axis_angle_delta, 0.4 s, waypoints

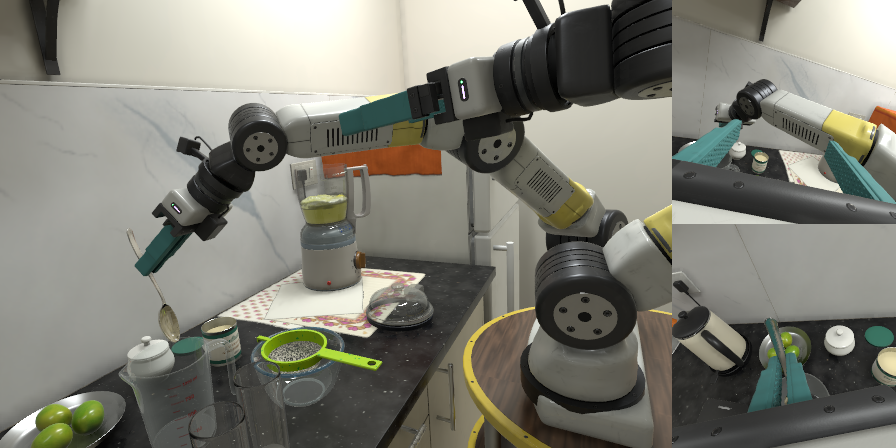R 638 465 293, 69 30 -66, 32 -94 -10, 9. L 273 365 471, 96 -24 -12, -23 -97 6, 110. Camera 62 815 459, 54 -82 -22, -84 -53 -10

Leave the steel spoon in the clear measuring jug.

right position: 0.0 1.1 -0.2; rotation: -0.33 -0.64 0.69 2.2; gripper: 0.0
left position: 0.0 0.0 0.0; rotation: 0.51 -0.62 -0.59 0.1
